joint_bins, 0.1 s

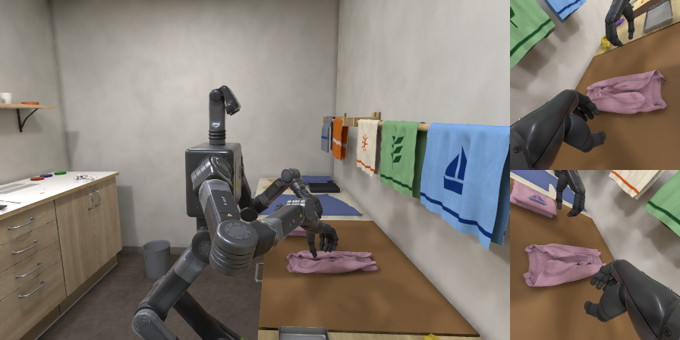R joints 44 67 -56 132 59 -49 15, 372 -159 932, 9 10 -99, 66 74 14, 33, tips 15 23 124, 21 71 125, 4 70 125, -13 71 121, -28 73 110. L joints 12 25 -6 132 -130 91 167, 373 150 932, 8 -10 -99, -66 74 -13, 32, tips 15 -23 124, 21 -70 125, 4 -71 126, -13 -71 122, -27 -73 109. Torso joints 322. Base. Camera 215 -1153 1390, -6 98 -18, 100 6 -1

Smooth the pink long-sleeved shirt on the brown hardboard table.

128 128 128 128 128 128 128 86 128 128 128 128 128 128 128 128 128 128 128 128 128 128 128 128 128 128 128 128 128 128 86 128 128 128 128 128 128 128 128 128 128 128 128 128 128 128 128 115 127 128
